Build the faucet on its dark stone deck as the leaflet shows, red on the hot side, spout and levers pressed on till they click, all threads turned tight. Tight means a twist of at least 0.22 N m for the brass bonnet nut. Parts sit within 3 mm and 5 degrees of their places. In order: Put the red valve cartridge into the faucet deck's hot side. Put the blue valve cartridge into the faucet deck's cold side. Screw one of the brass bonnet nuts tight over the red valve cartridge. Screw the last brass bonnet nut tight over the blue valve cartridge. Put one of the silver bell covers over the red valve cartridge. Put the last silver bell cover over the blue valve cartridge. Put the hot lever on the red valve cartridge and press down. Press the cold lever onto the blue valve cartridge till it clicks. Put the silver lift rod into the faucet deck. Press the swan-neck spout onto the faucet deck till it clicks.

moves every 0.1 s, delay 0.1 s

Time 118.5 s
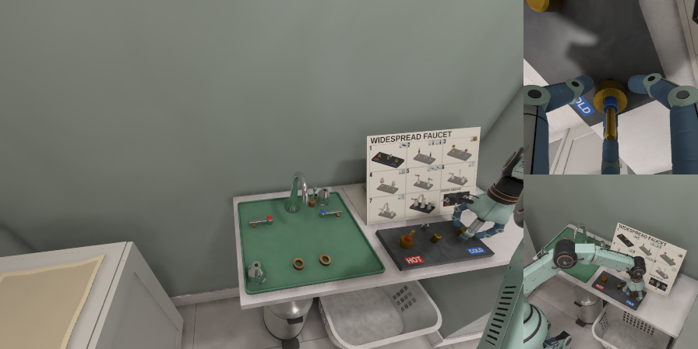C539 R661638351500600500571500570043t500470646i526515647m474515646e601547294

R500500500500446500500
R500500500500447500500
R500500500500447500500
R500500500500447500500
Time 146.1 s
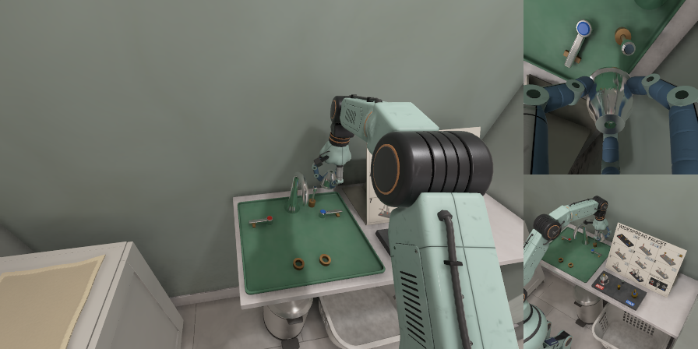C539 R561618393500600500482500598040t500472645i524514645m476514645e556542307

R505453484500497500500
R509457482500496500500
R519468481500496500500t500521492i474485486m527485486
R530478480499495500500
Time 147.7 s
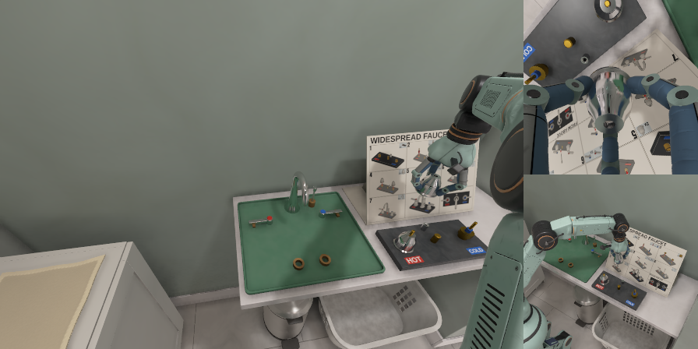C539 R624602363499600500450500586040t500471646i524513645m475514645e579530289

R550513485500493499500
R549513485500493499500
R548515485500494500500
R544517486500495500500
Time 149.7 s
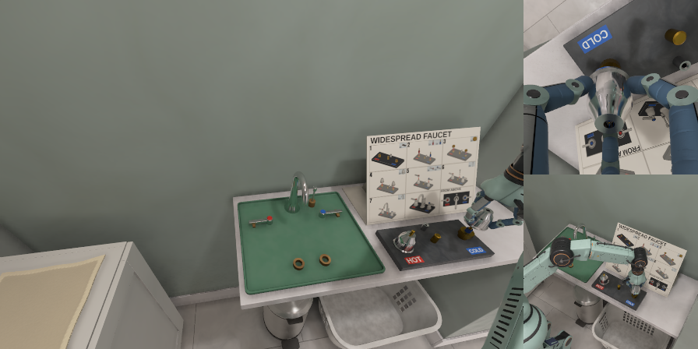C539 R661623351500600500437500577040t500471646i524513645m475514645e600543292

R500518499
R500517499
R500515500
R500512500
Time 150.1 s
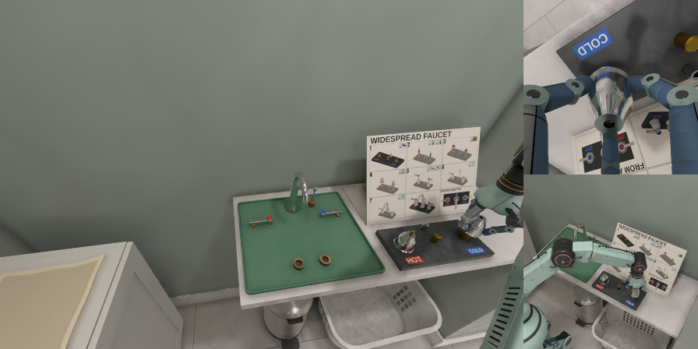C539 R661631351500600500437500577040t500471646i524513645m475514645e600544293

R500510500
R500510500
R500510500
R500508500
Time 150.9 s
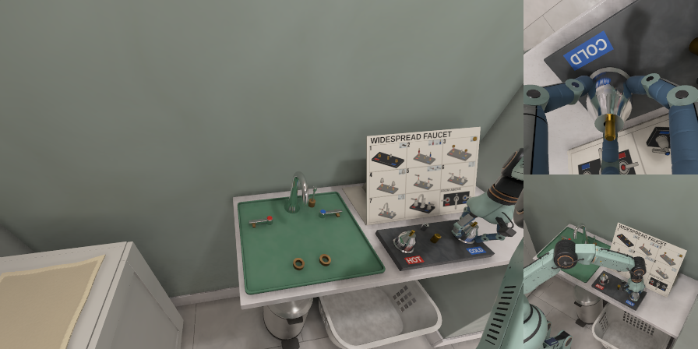C539 R661639351500600500437500577040t500471646i524513645m475514645e602547294

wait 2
R500502500t500509497i488493495m512493495
R500501500t500501500i499500500m501500500
Rt500498500i502501500m498501500
R500501500t500496500i503502500m497502500
R500499500t500494500i506504500m494503500
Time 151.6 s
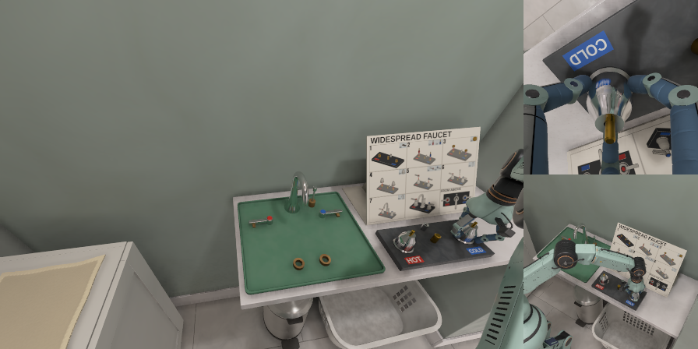C539 R661639351500600500437500577044t500469646i526514646m474515646e602547295

R500495500t500493501i507505501m493504501
R500483500t500496501i505503501m495503501
R500470500m498502501
R500463499
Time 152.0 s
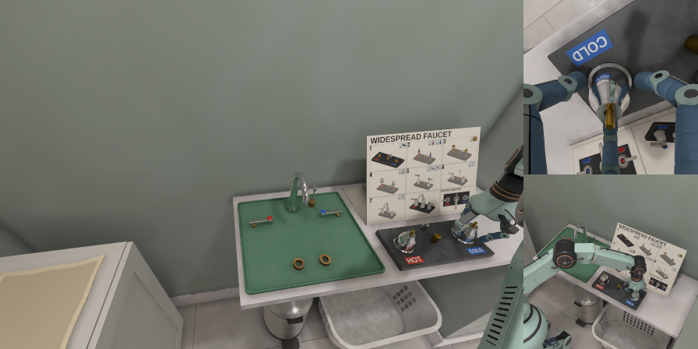C539 R661634351500600500437500577058t500462647i532518646m468518646e601546294

R498464499
R489471499500498500500
R477481497500496500500
R462490495500493500500
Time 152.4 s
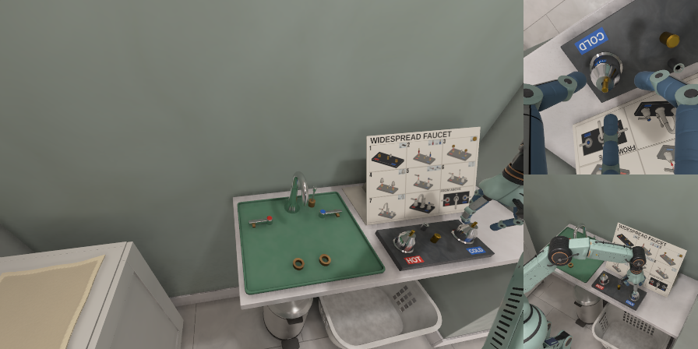C539 R658620351500600500435500576059t500462647i532518647m468519647e598541291

R451497494499491500500
R446500493499490500500
R446502493500491501500
R445502493500491501500
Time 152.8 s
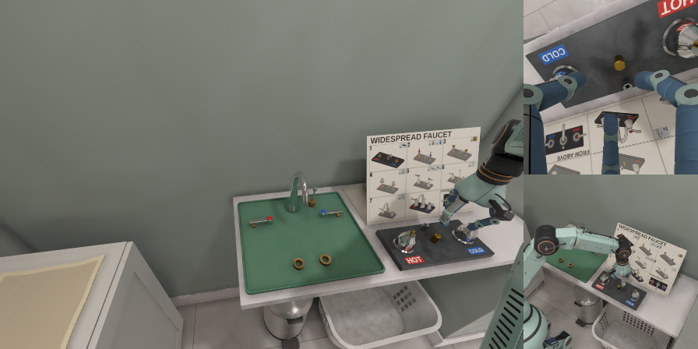C539 R637619348501600500426501567059t500462647i532518647m468519647e585530286

R445503492500490501500
R445503492500490501500
R445502493499490501500
R446502493499490500500
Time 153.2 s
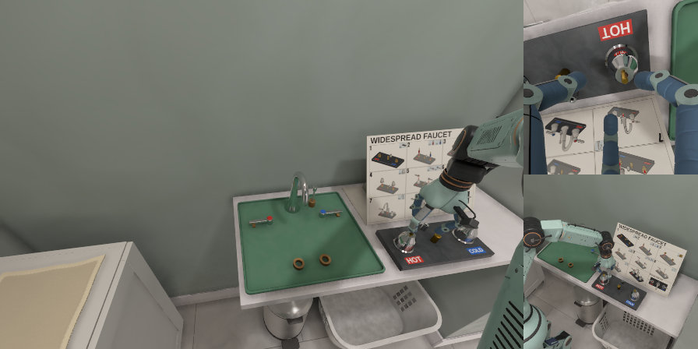C539 R612620345500600500417500555059t500463647i532518647m468519647e571521279

R446503493500490500500
R446503493500491501500
R446502493500491501500
R445502493500490501500
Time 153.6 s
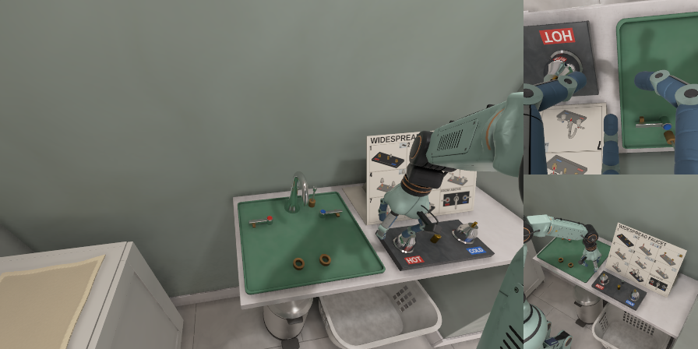C539 R589622342501600500409501542059t500463647i532518647m468519647e561517272

R446502492499490501500
R446503493499490501500
R445503494500490501500
R445503493500490501500
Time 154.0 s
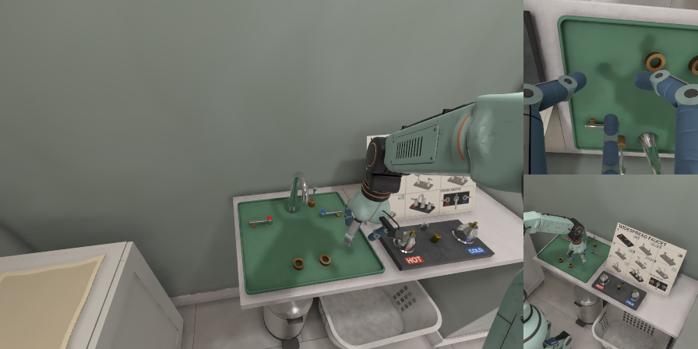C539 R564623339501600500404501528059t500463647i532518647m468519647e555514266

R446502493500491501500
R446502494500491501500
R445503496500490501500
R445503501500490501500
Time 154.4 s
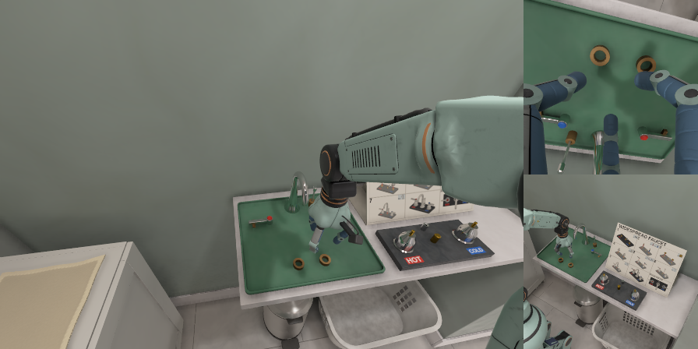C539 R540624336501600500401501514059t500463647i532518647m468519647e551513263

R446503508500490501500
R452502518500491501500
R460502528499491501500
R472501538499491501500
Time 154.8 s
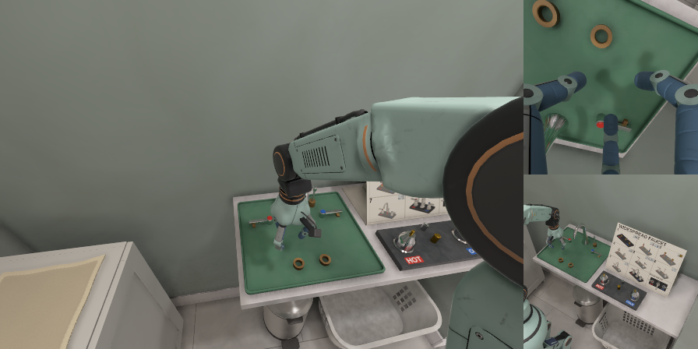C539 R519625341501600500400501499059t500463647i532518647m468519647e546516269

R482501547500492501500
R489503550501493501500
R492506548501494501500
R495511536
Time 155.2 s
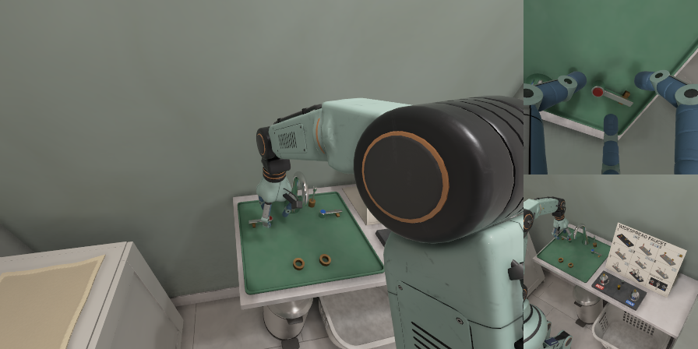C539 R511626360500600499401500487059t500463647i532518647m468519647e539525285

R497514523
R499509511501500500500
R500503503
hold
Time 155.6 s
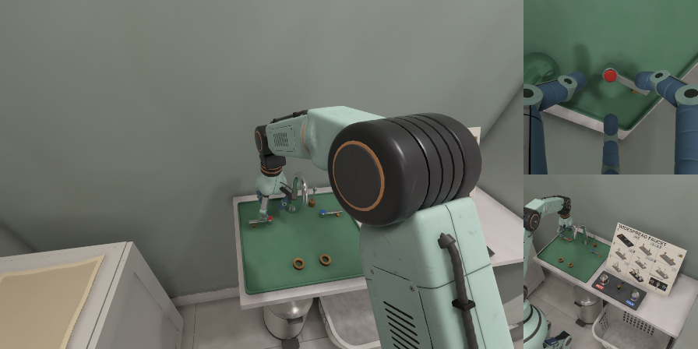C539 R510630369500600500401500486059t500463647i532518647m468519647e537532294

hold
R500509500t500505500i496498500m504497500
R500519500500499500500
R500525500t500505500i496498500m504497500
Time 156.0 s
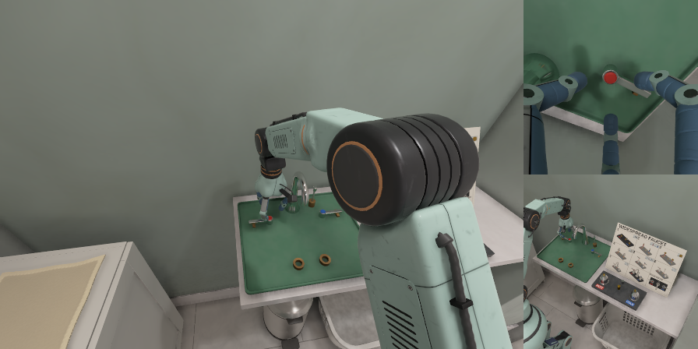C539 R510633369500600500401500485055t500465647i531517647m469518647e536533295

R500525500t500506498i493496498m507496498
R501522500t500518493i477487490m523487490
R501516500t500508498i491495497m509495497
R500509500t500496502i504503502m496503502
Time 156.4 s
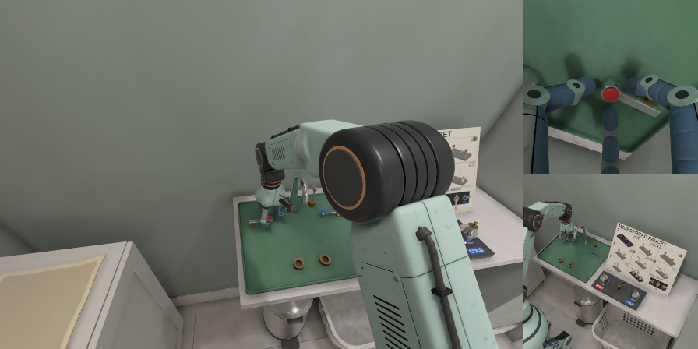C539 R510643369500600500401500485026t500477643i517510642m483510643e535536298

Ri513508505m487508505
hold
Ri504502501m496502501
R500500500t500505500i497498500m503498500
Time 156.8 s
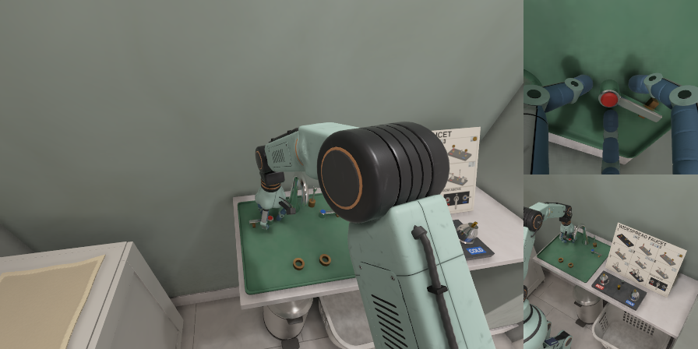C539 R510644369500600500401500485046t500469647i527516646m473515646e535537299

Rt500505500
Rt500505500m504498500
Rt500505500i497498500m504498500
Rt500505500i497498500
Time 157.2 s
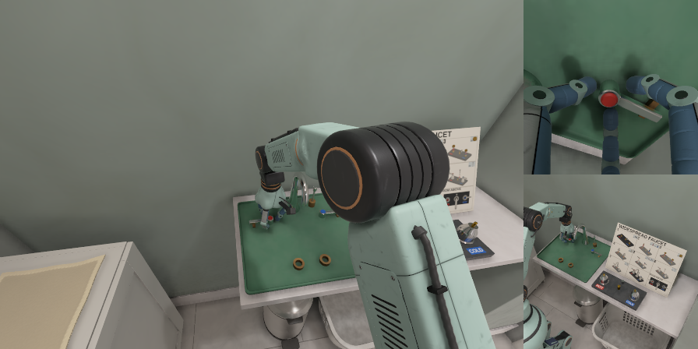C539 R510644369500600500401500485037t500474647i523514646m477513646e535537299

Rt500505500i497498500m504498500
Rt500505500i497498500m504498500
Rt500505500i497498500
Rt500505500i497498500m504498500
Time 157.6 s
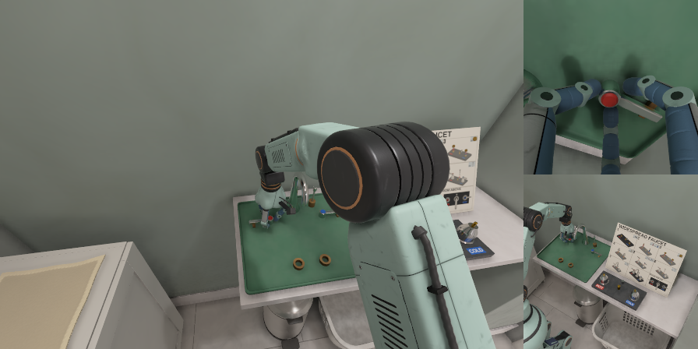C539 R510644369500600500401500485027t500480647i520512646m481511646e535537299

Rt500505500i497498501m504498501
Rt500505500i497498501
Rt500500499i496498500m504497500
Rt500501499i499499499m502498499
Rt500512494i485492492m515491491
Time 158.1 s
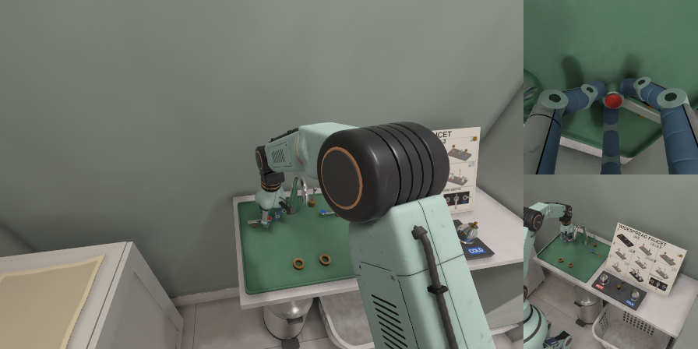C539 R510644369500600500401500485020t500485647i517510647m484510648e535537299

Rt500523488i473485482m527485481
Rt500530481i465481472m535480471
R500498500t500527482m534481472
R500490498t500525483i466480472
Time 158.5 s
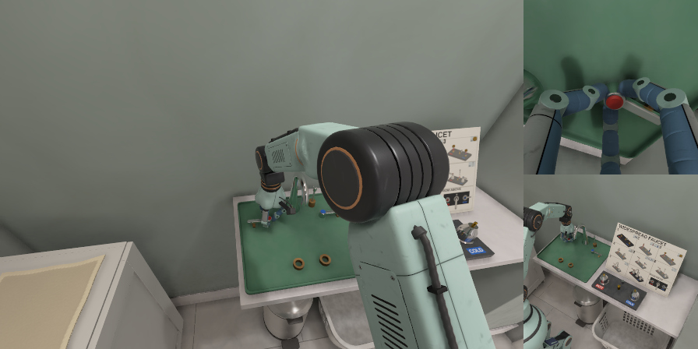C539 R510644369500600500401500485015t500488645i516509646m486508646e535537299

R501482495
R503482483t500524484m534482473
R504486470
R506492458
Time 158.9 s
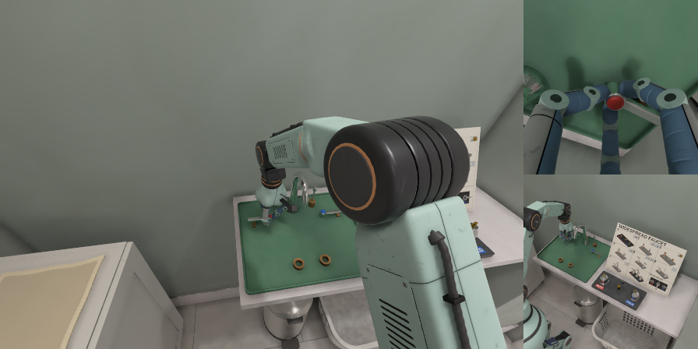C539 R510638366500600500401500485015t500489645i516510646m486508646e536533294

R509496451
R515496452
R521495459m535483473
R532493468
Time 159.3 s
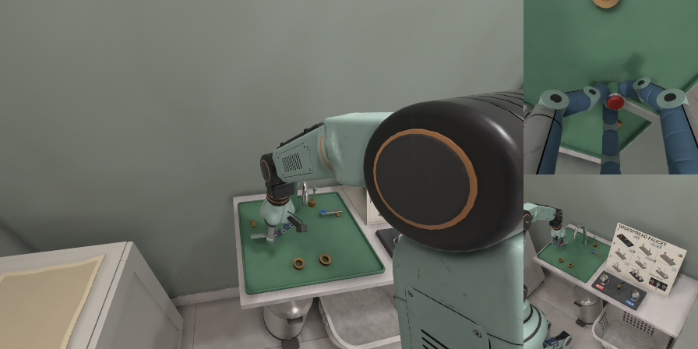C539 R514636346500600501401500485015t500489645i516510646m486508646e541522280

R542491477
R548488487
R551487495
R553487502
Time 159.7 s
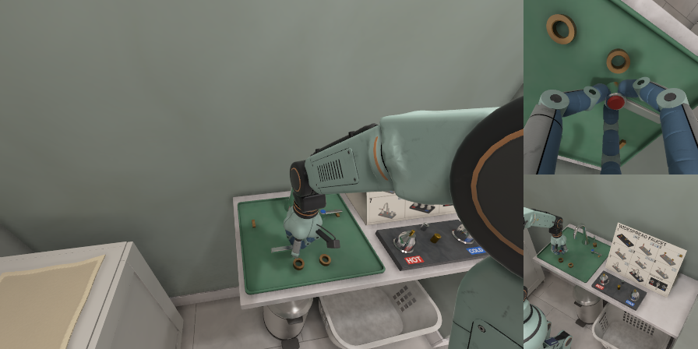C539 R531632336499600501401500485015t500489645i516509646m486508646e548515269

R553487506
R553486507
R552486507t500524485i465480471m535483473
R552486508
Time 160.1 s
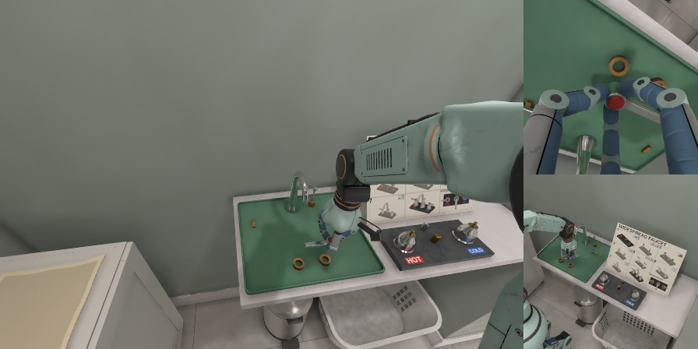C539 R554626337499600500401499485015t500489645i516509646m486508646e553514265

R553486508
R553486508
R553487508
R552487508
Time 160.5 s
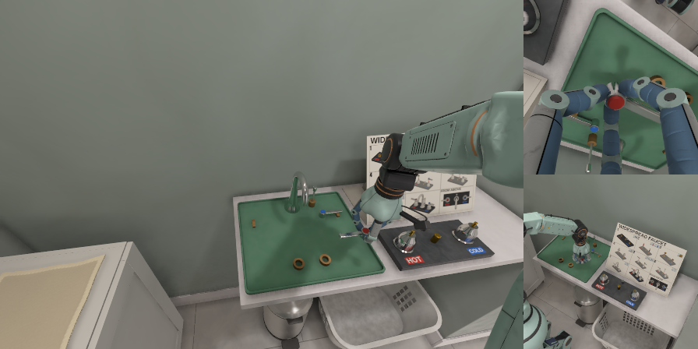C539 R577620340499600500401499485015t500489645i516509646m486509646e557514267

R552487507
R551490507
R548493507
R536501505
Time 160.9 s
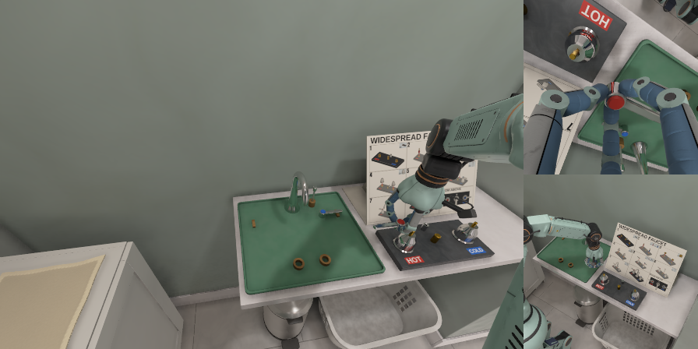C539 R600615343499600500401499485015t500489645i517509646m486509646e563517272

R523508503
R510507501
Ri464481471m535484473
hold
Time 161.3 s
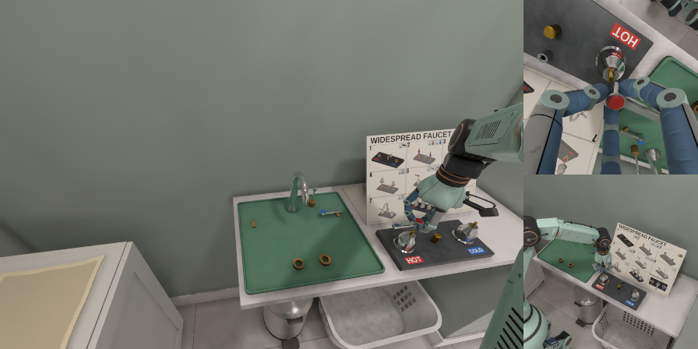C539 R611617344500600500401500485015t500489645i517509646m486509646e568520276

hold
R502503501
R504505501500501500500
R503506501
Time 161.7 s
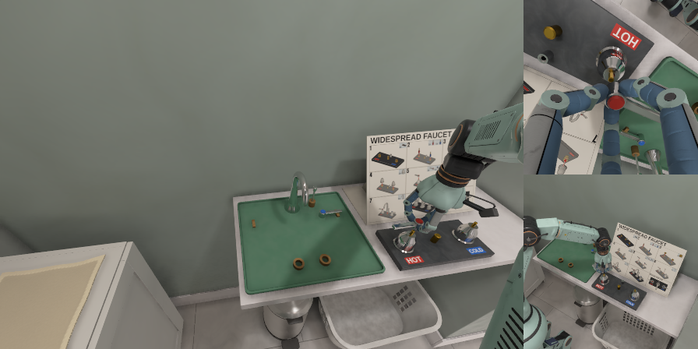C539 R611617344500600500401500485015t500489645i517509646m486509646e569520277

R501507500
R500507500
R500506500t501523486i464482471
R500505500
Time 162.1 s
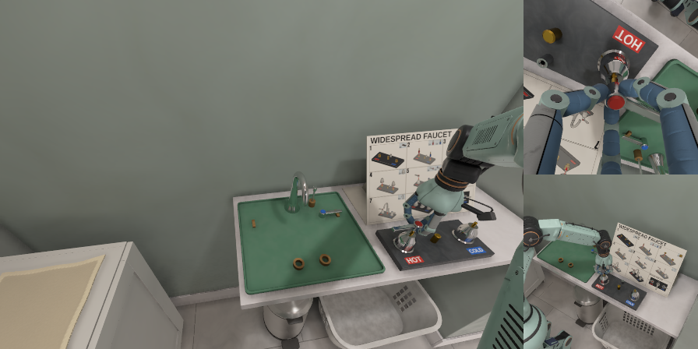C539 R612620344500600500401500486015t500489645i517509646m486509646e570520278

R500505500
R500506500
R500507500
R500507500
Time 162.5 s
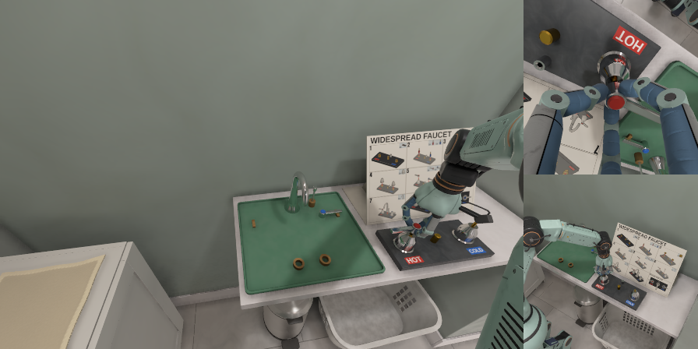C539 R612623345500600500401500486015t500489645i516509646m486509646e570521279

R500506500
R500504500
hold
hold
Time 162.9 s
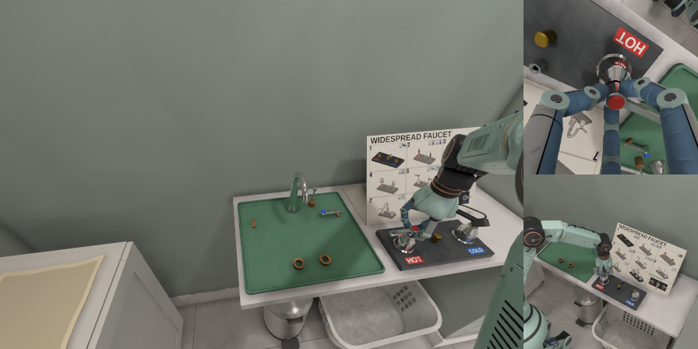C539 R612625344500600500401500486015t500489645i516509646m486509646e570522280

Rt501517490i470485480m528487481
Rt500506497i489495495m510495495
Rt500499500i501500500m499500500
Rt500497500i502501500m498501500
Rt500495500i504502500m496502500
Rt500490500i505503499m494503499
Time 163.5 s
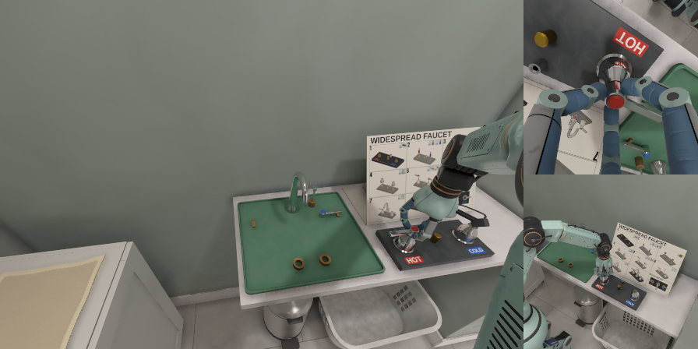C539 R612625344500600500401500486020t500486646i519511647m484510646e570522280

Rt500491501m494503500
Ri501501500m497501500
Ri498499501
hold
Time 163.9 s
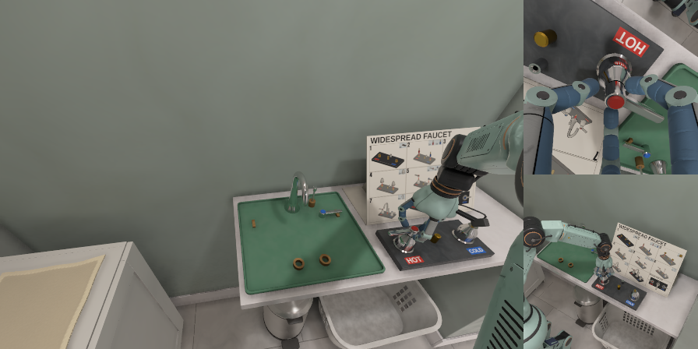C539 R612625344500600500401500486033t500477646i523513646m479513646e570522280

Ri498499500
R500495500
R500489500
R497485499
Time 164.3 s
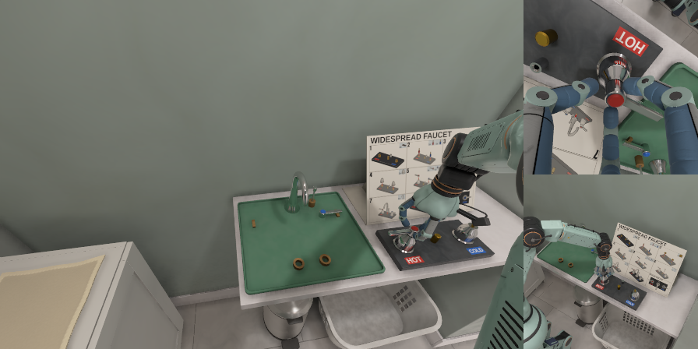C539 R612624344500600500401500486031t500477646i520512647m479512646e570521279

R495485499
R496491499
hold
hold
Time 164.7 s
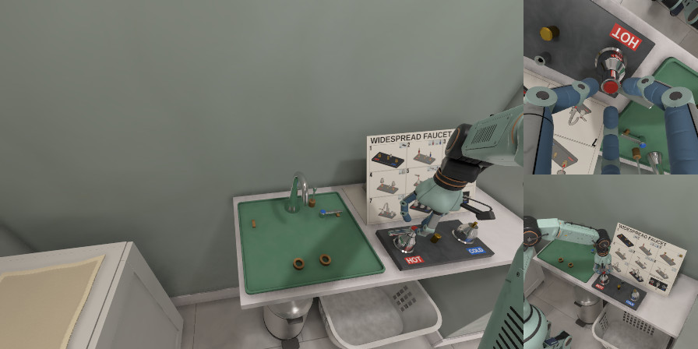C539 R611619344500600500401500486031t500477646i520511646m479512646e569520277

hold
Rt500505500i496498500m503498500
hold
Rt500505500i496498500m503498500
Rt500505500i496498500m503498500
Rt500505500i496498500m503498500
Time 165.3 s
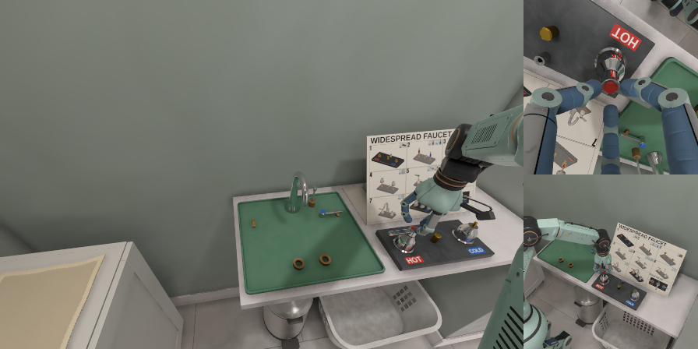C539 R611619344500600500401500486024t500481647i517510647m482511646e569520277

Rt500505500i496498500m503498500
Rt500505500i496497500m504498500
Rt500505500i496497500
Rt500505500i496497500m504498500
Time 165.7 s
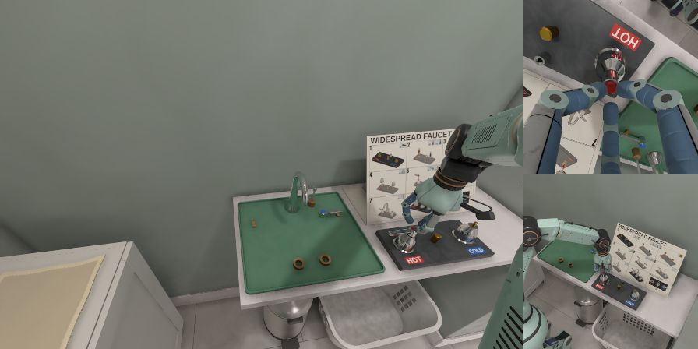C539 R611619344500600500401500486014t500487647i513508647m485509646e569520277

Rt500505500i495498500m504498500
Rt500505500i495498500m504498500
Rt500504500i495498500m504498500
Ri495497500m504498500
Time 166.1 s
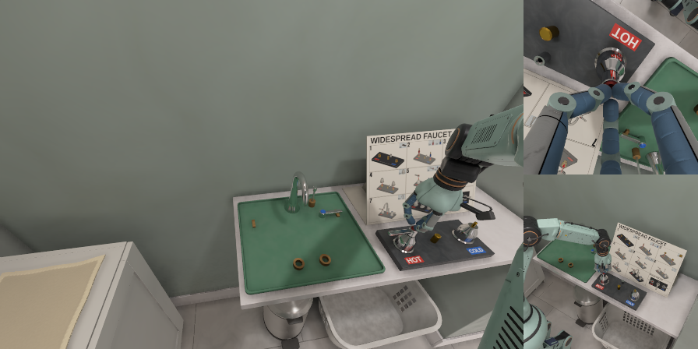C539 R611619344500600500401500486004t500493647i508505647m489506646e569520277

Ri496497499m504498500
R500502500m504497500
R500505500m505497500
R500508500t500505498i494496497m504498498
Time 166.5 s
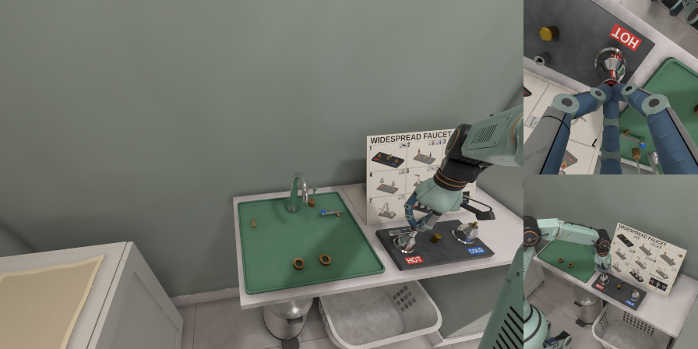C539 R611619344500600500401500486000t500493648i507505648m492505647e569520277

R500510501t500506497i492495496m505497497
R500514501t500509496i489494494m507496495
R500517501m507496495
R500518502
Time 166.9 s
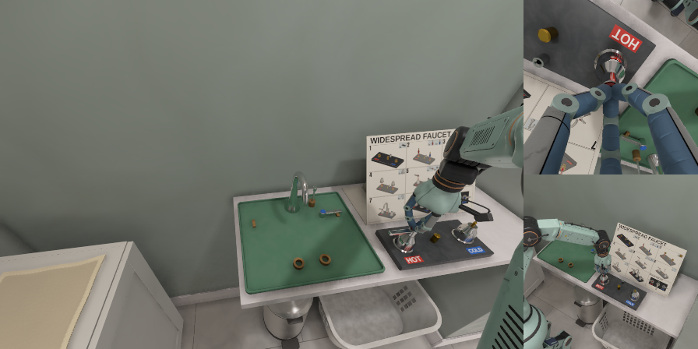C539 R611620345500600500401501486000t500493648i507504648m493504647e569520278

Rt500508496
R499515502
R499509502
R499504501
R499500501
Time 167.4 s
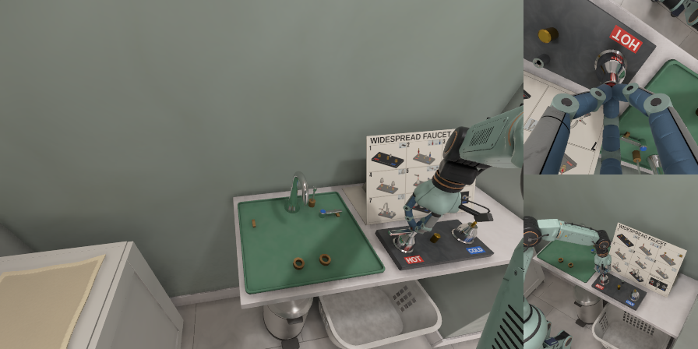C539 R611620344501600500401501486000t500494647i507505648m493504646e569520278

R499499501
hold
R500502501
R500506501t500508496i489493494m508495496
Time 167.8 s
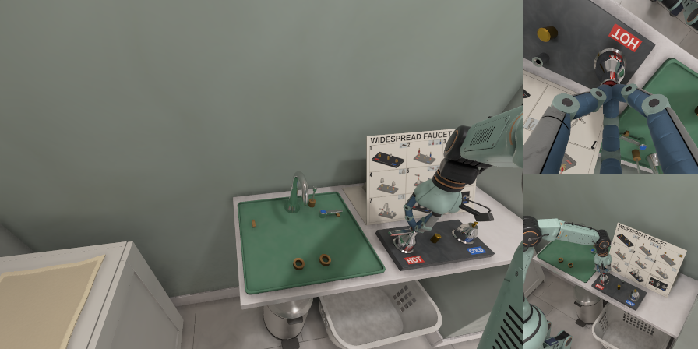C539 R610620344500600500401500486000t500494647i506504648m493504646e569520277

R500507500t500509496i488492493m509494495
R500507500t500510495i487492492m510494494
R500505501t500511494i486491492m511493493
R500501501t500512494i485491491m512493492
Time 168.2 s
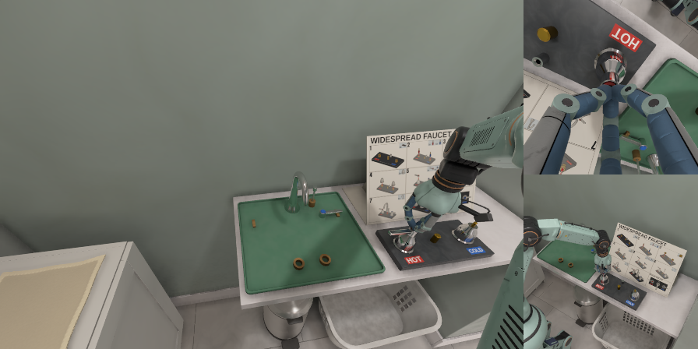C539 R611620344500600500401500486000t500494647i505504647m493504647e569520278

R500498501t500513493i484490490m513492491
R500496500i483489488m514492490
R500496500t500514492i482488487m515491490
R500498500t500515491i481488486m516491489
